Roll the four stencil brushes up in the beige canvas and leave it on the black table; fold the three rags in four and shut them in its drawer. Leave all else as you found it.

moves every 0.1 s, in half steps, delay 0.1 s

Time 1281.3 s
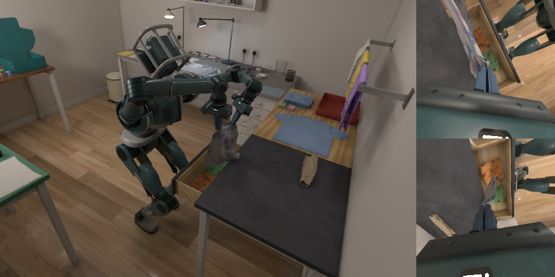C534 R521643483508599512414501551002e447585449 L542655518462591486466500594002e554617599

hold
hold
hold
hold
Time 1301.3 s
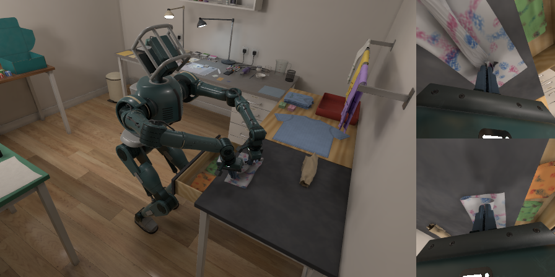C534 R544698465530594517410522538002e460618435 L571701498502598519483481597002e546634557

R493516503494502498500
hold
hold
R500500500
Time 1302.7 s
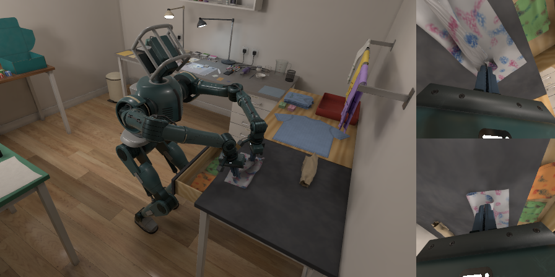C534 R548690463529595513410523538002e463614437 L574692497505600508483492598002e549628564

R524470490 L519482491482500497500
R528474488500502503500 L524490488481498496500
R529480487 L528496485482496494500
R532486486499500502500 L531498485484496496500
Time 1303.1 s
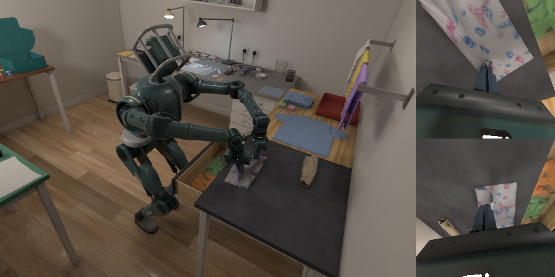C534 R554684460528595512411521540002e467615440 L579689494509599494482508598002e551627569

R536492484497502500500 L531500485486496495500
R539496484496502499500 L531500485486496495500
R536500484496502499500 L526498484482496494500
R537500482497502498500 L523498489482496494500e508500520
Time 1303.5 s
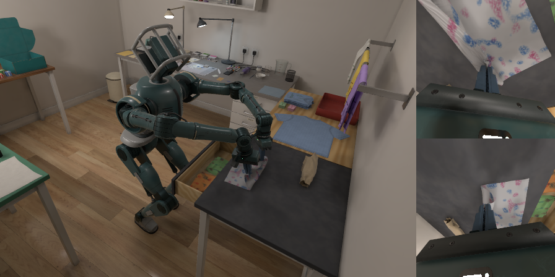C534 R561683457527596510411521540002e473617445 L585689491512598485480518596002e552629570

R537500482497502498500 L510496497495502496500e502494501
R537500482496502499500 L498494503510506500500e493494485
R537500482496502499500 L487492508516510502500
R536502484494502498500 L483490513518510503500
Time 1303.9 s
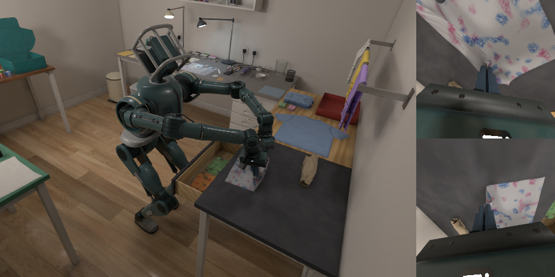C534 R570683454528596507412523541002e480621451 L586688491513598484482518597002e551628569

R525500489 L479488515520510502500
R512498494 L477488515520510502500
R490496503503498500500 L477492515520512502500
R472494512504498501500 L478496516520512502500
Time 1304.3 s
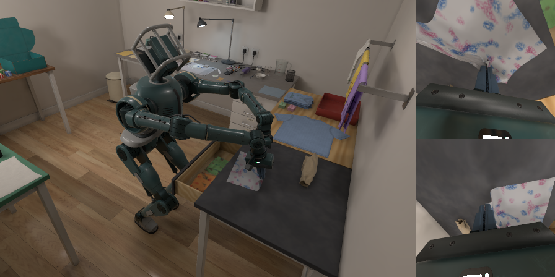C534 R574683452529596505412524541002e483623453 L581685494510599497490504599002e549626565

R463492513504498501500 L481498516519512504500
R462494515504498501500 L484500516518512506500
R462496515504500501500 L485506514518512506500
R461496516504500501500 L485510514518514506500
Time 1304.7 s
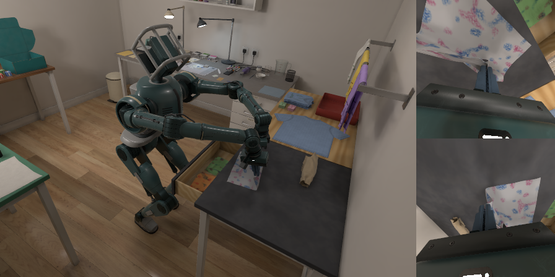C534 R566682456528595510411522540002e475618447 L577685497507599509499491600002e547626561

R463498518504498501500 L487510515518514506500
R466502517503498500500 L485510514518514506500
R466508517501498498500 L485512514516514504500
R467512518501498496500 L485514514516514504500e490502483
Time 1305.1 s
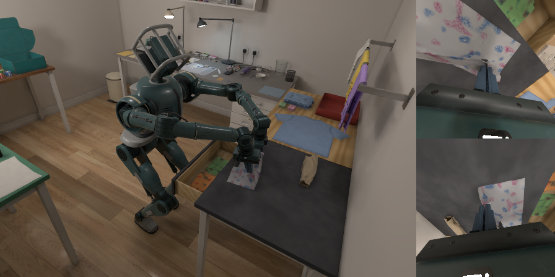C534 R559682460528595512411521539002e469615442 L574687499505598521510478597002e545627558

R467516518501498496500 L484516516518514503500
R468520517501498496500e476490485 L482516514516514502500
R472524515 L482520514513514502500
R473528513 L483522513509514501500
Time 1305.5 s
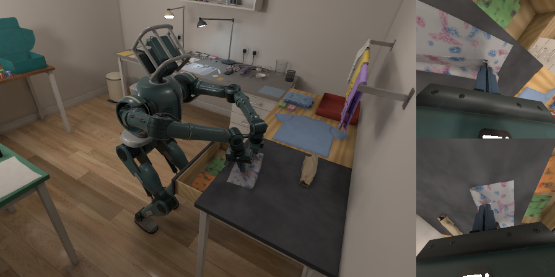C534 R552686464531594513411524538002e464614439 L570690502505595532521468592002e544628555

R476532510 L485524511507514500500
R478534506 L487526508503514500500
R480536503 L490528503494512501500
R481536499 L490526500484508501500
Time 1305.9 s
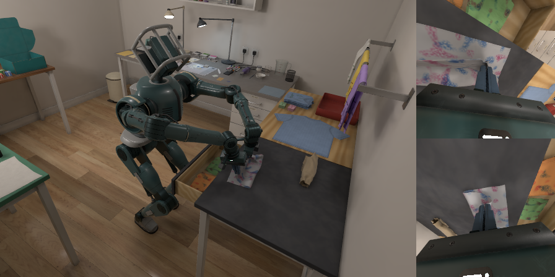C534 R547694467531594513411524538002e463615437 L567696504508594533531466589002e545630558

R482534494 L491524496480504500500
R481528492 L491522491482502502500
R485522489 L491518491487502501500
R490516490 L493512493490502500500
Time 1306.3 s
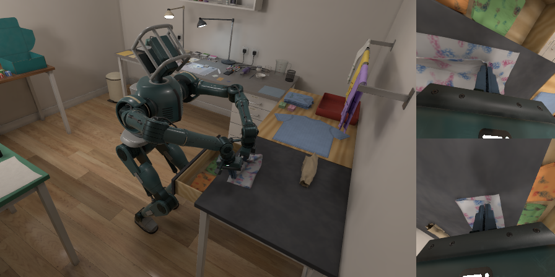C534 R544699466531594514411524538002e461617436 L565700503508597522533477591002e549631564

R494510495
hold
hold
hold
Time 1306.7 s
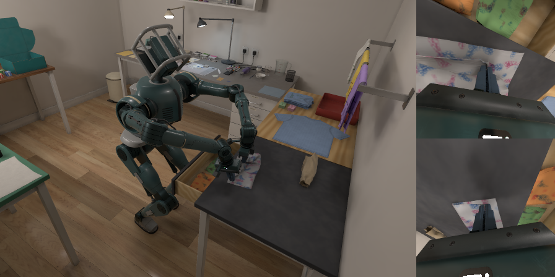C534 R543701465531594514411524538002e461618435 L564701502508598518534480592002e549631564

R496500499500500500510
R492500501500500500520
R491500506
R491500506500500500510
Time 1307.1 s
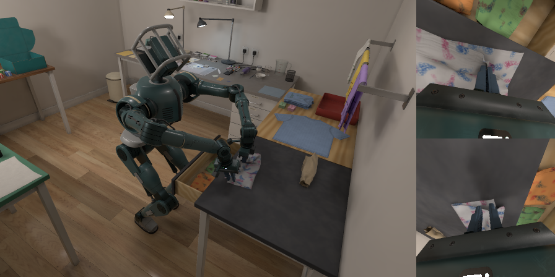C534 R542701465531594514411524538022e460618435 L564701502509598519534479592002e549631564

R492502504
R489502505
R485500507
R481498509
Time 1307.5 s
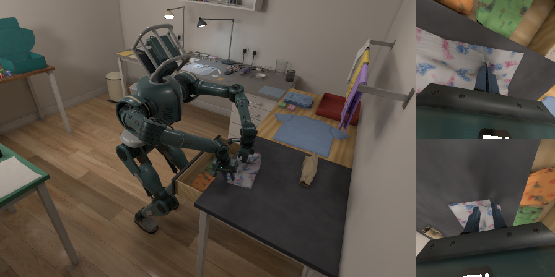C534 R539701467531594514411524538026e459617434 L564701502509598519534480592002e549631564

R481496509
R483494507
R489496505
hold
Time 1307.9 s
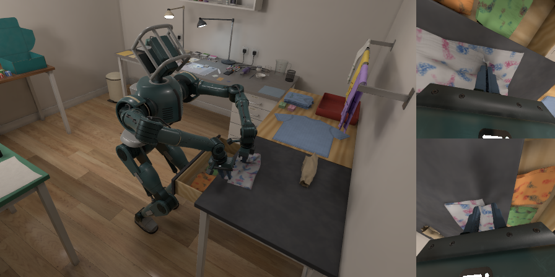C534 R536700468531594514411524538026e456615434 L564701502509598519534480592002e549631564

hold
R502486504509498501500 L501496498496494502500
R504472508519498501503 L501492496494488505500
R509472509522500501500 L502488494491482509500
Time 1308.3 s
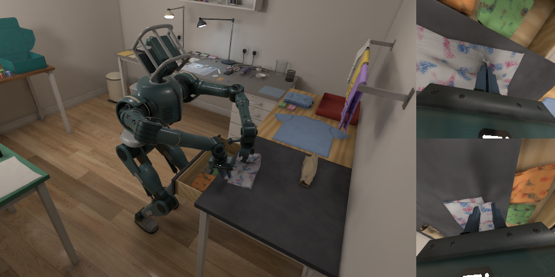C534 R536697469531593520410521539028e455616432 L564700502506598517530482594002e550631565

R510478510520500502500 L502486494490478510500e504496508
R511480513520498502500 L504486495489476512500e505492511
R512484514519498501500 L504484495490474510500e505498514
R516488516519500501500 L503484492490474510500
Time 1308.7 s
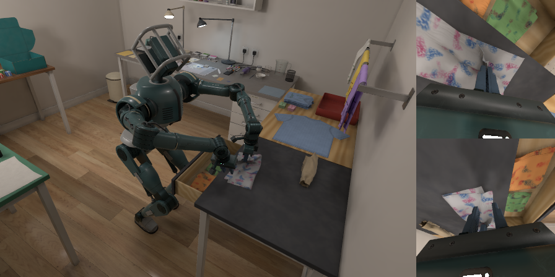C534 R539692472529589535410513541029e454621431 L565697500495600508511492599002e551630568

R517490517517500500503 L503486492490474510500
R517492514516500502500 L505488494489474512500
R517496514514500501500 L505488494489476512500
R518498516513500499500 L505490494492476511500
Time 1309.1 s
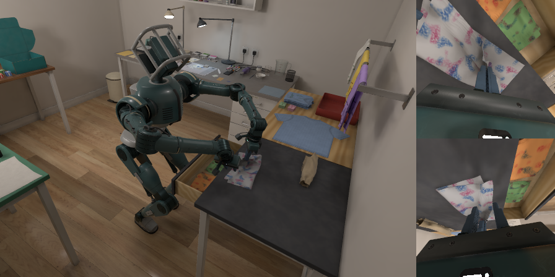C534 R543691475528585545410508543032e457625431 L566694499487599500495500600002e552632571

R517498514512500501500 L506490492495476514500
R517498514512498501500 L506490492496476516500
R515500513510498500500 L506490492496476516500
R513500512510500500500 L507490493495476514500
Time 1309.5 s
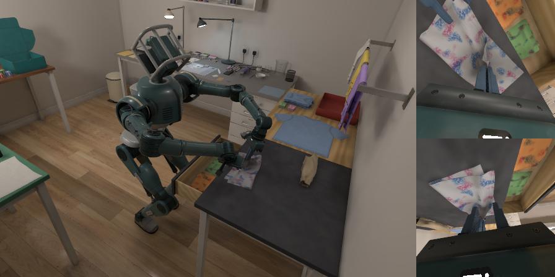C534 R546691478528581552409504542032e460629432 L567692497476597492476502597002e552634571

R513500512509500501500 L509490491494476515500
R512502511507500500500 L509492491494476515500
R511502508504500501500 L509492491496478516500e498500499
R508502506504500501500 L509492491497480515500e498502496
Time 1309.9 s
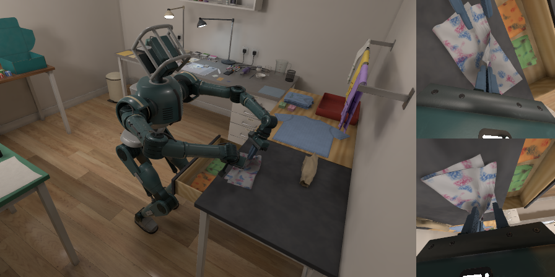C534 R549691480527578557409501543032e462631433 L569690495466592482457502590002e552635571

R506502505503500500503 L509492491496480512500e500506500
R505502504503500500500 L505496494496484509500
L505498496498490506500
L502500497499494504500
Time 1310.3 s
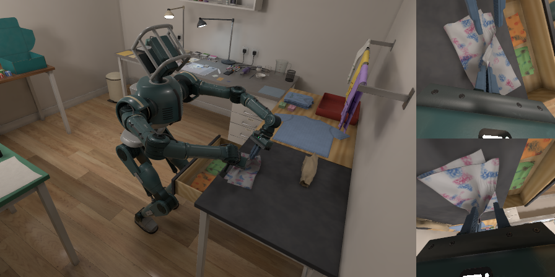C534 R550691481527577558409500542035e463632434 L570689494463590477449501586002e552636571

hold
hold
hold
R497494488494492501503
R493490475490484503500
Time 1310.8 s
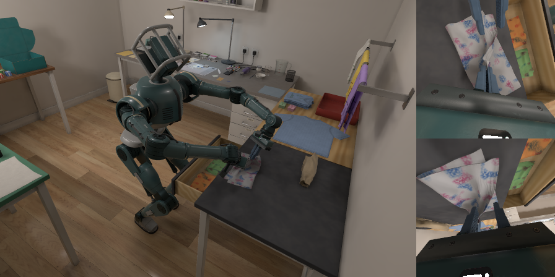C534 R550691481527577558409500542035e463632434 L570689494462590477448500585002e552637571

R488488465486476502500
R486486458483472503500 L499500502501500498500
R487484456482470504500 L500498503504504495500
R489486460481470506500 L499498504507508493500
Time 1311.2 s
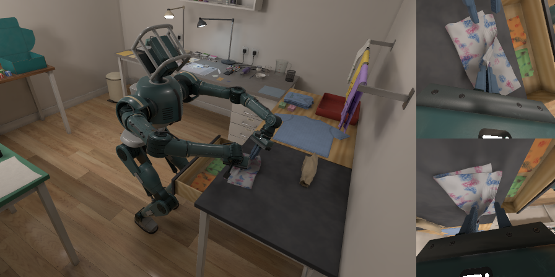C534 R547688472515584553403502524038e466629436 L570689494463590477448500586002e552636571

R492490463481470506500 L498500506511510491500
R495494467480468503503 L496500509514514488500
R497496470483468500500 L494500508513514485500
R500496473486468499500 L494500508513514485500
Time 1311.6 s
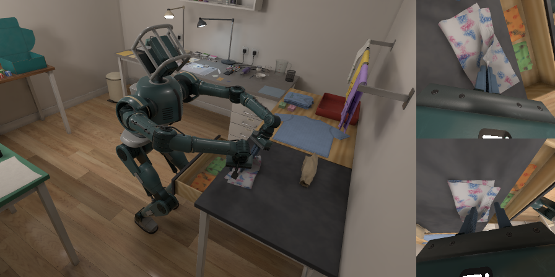C534 R546686465501591542400501500041e471627440 L570689496469594488456497590002e551633568

R500498473486466499500 L495500511515514486500
R500498476487466498500 L495500511515514486500
R500498476487466498500 L493500510515514486500
R500498476487466498500 L493500510515516486500
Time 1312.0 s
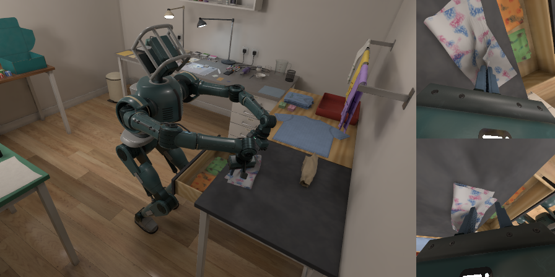C534 R546685459492594532403501474041e476626445 L568689498479598501465491593002e549631565

R502498477488468499500 L492500511517516490500
R502498477488468499500 L491500513519514494500
R504500478486466499500 L489502515520514497500e486490475
R505500479487466498500 L489504515518514498500
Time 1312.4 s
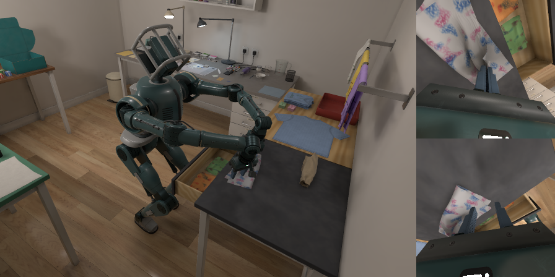C534 R546685453486597518415497448041e479626449 L566689501486597518476479595002e547629561

R504500481487466498500 L489504515518514498500
R504500481487466498500 L489506515521514498500
R507498483487468498500 L493508510520514497500
R508500486487468498500 L496512505517512497500
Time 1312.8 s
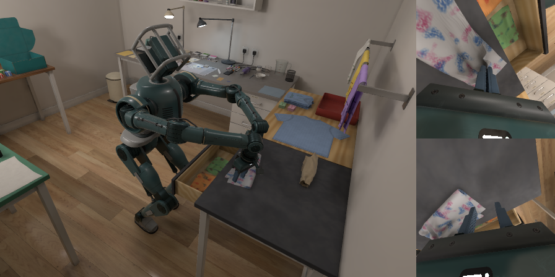C534 R547685449484598507429493430041e481625451 L564690503490594532485467593002e544629555

R508500489488470499500 L501518498510508497500
R509500491488472499500 L506520492502504494500
R507498493491478499500 L509520487497502493500
R505500496494486498500 L511520485497500493500
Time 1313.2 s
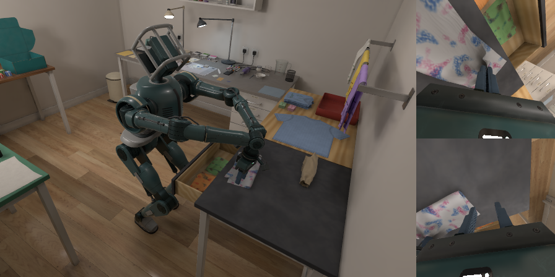C534 R549685447485599495446487417041e482624453 L565694503495593537488462592002e542632551

R504500498498492499500 L512522484495500494500
R503500500500498500500 L510520483490502493500
L511518481487502493500
L511516481487500493500
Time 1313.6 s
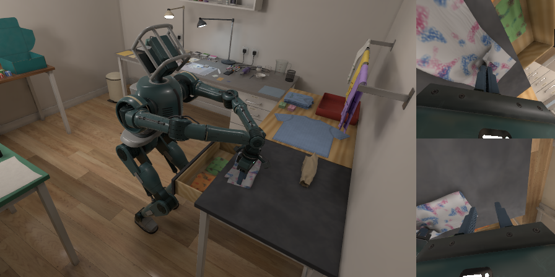C534 R550685446485599492450486415041e483624453 L567698498501595531487469594002e541634551

L510514480489500495500
L508510481491502496500
L509508484492502497500
L505506489494500498500
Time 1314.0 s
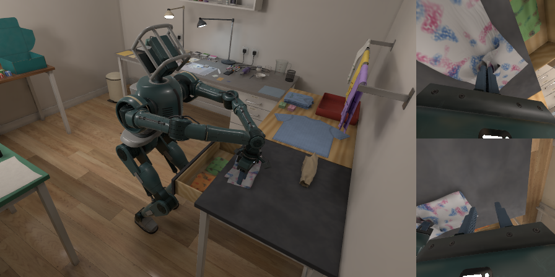C534 R550685446485599493449486415041e483624453 L569701495504597525487475596002e541635550

L502502494497500498500
hold
hold
hold
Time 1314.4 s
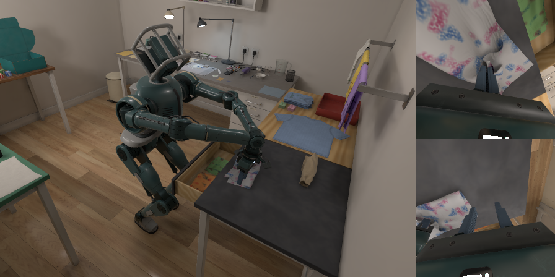C534 R550685446485599493449486415041e483624453 L570701494505597523486477596002e541635550

hold
R495502506501500498460 L498500503499502502500
R492506511504500495500 L495500506499506504500
R488508516507500493500 L495500511501510506500
R488510521507500493500 L492502514501510506500
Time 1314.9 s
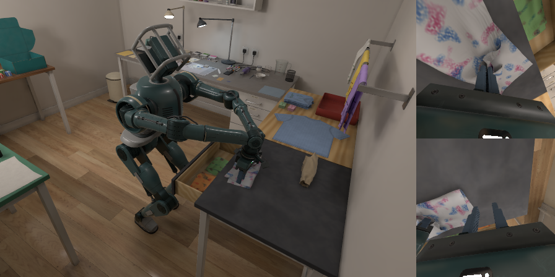C534 R548686449489599495449490414021e480623450 L569701495504597523491477597002e542635552

R486510522507500493500e476490478 L491502516500510507500e514490518
R486508522510500493500 L491502516500512507500
R488508521510500493500 L489502515500512507500
R488510521509500491500 L491502513500512507500
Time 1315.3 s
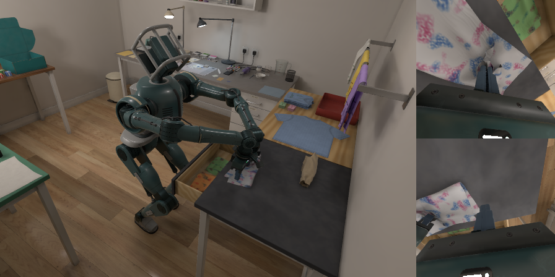C534 R545688454495600503449500414000e474622445 L567702499500597523502477597002e545633556

R486510522507500493500 L492500514498512506500
R486510522507500493500 L491500513495512504500
R486510522509500491500 L492500511493512503500
R486510522510500493500 L492502511493510503500
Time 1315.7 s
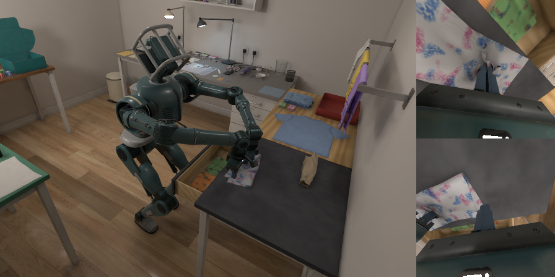C534 R542690459500600508449507414000e469622440 L565702501500598520510481598002e548633562

R488510521510500493500 L491502513493510503500
R486510522507498493500 L491500513492512501500
R486508522507500493500 L491500513493512503500
R488508521509500491500 L492500511492512504500
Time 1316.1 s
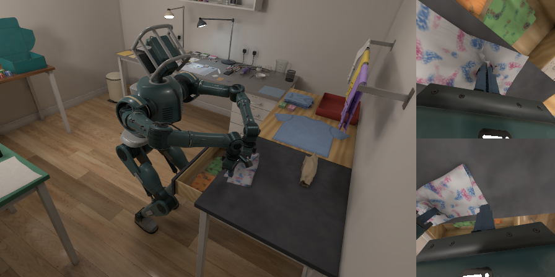C534 R539692464507599515450516415000e465623436 L563702504499599514520487597002e551632568

R488510521510500493500 L492500511492512504500
R486510522509500494500 L489500512493512503500
R488508521507500493500 L490500510493510503500
R490508517507500493500 L493500510493510503500
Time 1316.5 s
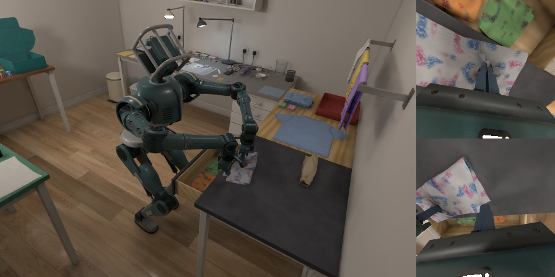C534 R536694468511597521451524416000e460625433 L561702506498600509527492596002e553631574

R491506513506500495500 L494500508494508501500e504492518
R493504510 L495502506496506502500
R498502503501500498500
hold
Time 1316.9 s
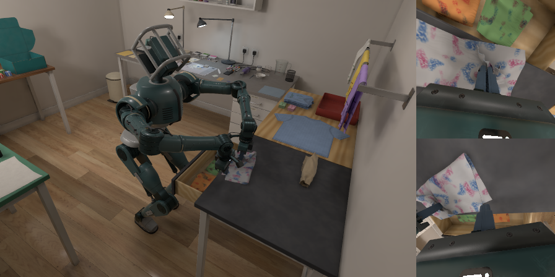C534 R535695470514596523451527417000e458626432 L560702508497600506532496595002e554631577

hold
hold
L498498499500500500510
L498498496500500500514
L498498496
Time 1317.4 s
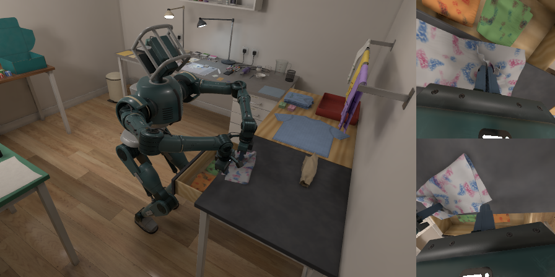C534 R535695470514596524451527417000e458626432 L560702507497600506531496595012e554631577

L498496496
L500486497
L500476500500500500512
L504468505
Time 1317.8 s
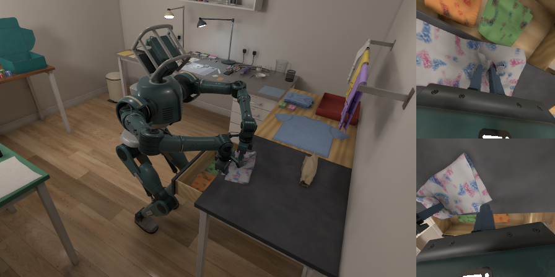C534 R535695470514596524451527417000e458626432 L560699507497600506531496595025e554629577

L506462509500500500511
L508464513
L507470515
L505484511
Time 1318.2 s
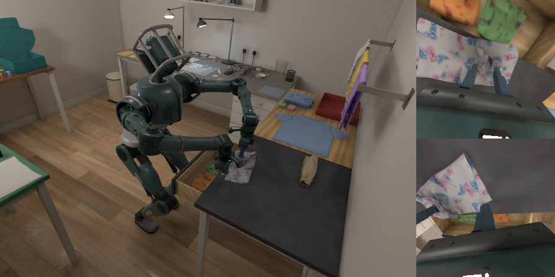C534 R535695470514596524451527417000e458626432 L561691509497600505531496595036e554626580

hold
L500500500
hold
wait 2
L499504504498498499494
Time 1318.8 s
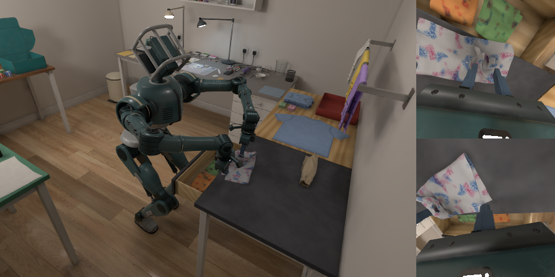C534 R535695470514596524451527417000e458626432 L561691510497600506531496595036e554626581

L497510510
L498514516497496498500
L497518518495494496500e504496525
L497522518495494496500
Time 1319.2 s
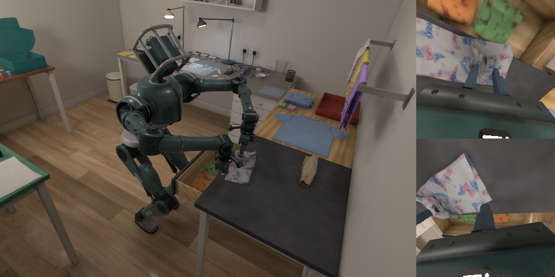C534 R535695470514596524451527417000e458626432 L561693512499600503529497596030e555626585

L495522514497494498500
L497526510497496500500
L498526506497498500500
L498524506498498499500
